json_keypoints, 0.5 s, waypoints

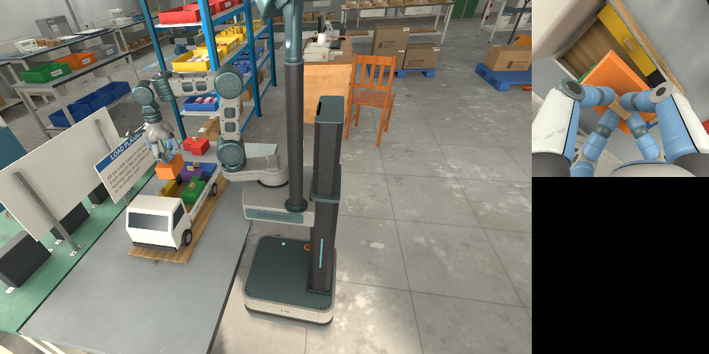R 459 131 284, 1 1 -100, 10 -99 -1, 23, tips 0 -22 156, 12 0 153, 0 21 156, -13 0 152. Base. Camera -178 913 848, 23 -76 -61, -97 -23 -8
{"arm": {"points": [458.4, 130.6, 403.6, 456.9, 153.0, 283.7, 461.5, 109.8, 283.4], "thumb": [0.0, -21.9, 155.6], "index": [12.4, 0.0, 152.7], "middle": [0.0, 20.5, 156.1], "ring": [-12.7, 0.0, 152.2]}, "base": [0.0, 0.0, 0.000]}

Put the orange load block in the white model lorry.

{"arm": {"points": [461.9, 92.8, 340.7, 461.7, 106.8, 220.6, 462.3, 77.9, 220.7], "thumb": [0.0, -1.9, 144.8], "index": [-8.3, 0.0, 138.8], "middle": [0.0, -10.7, 136.5], "ring": [6.1, 0.0, 139.4]}}
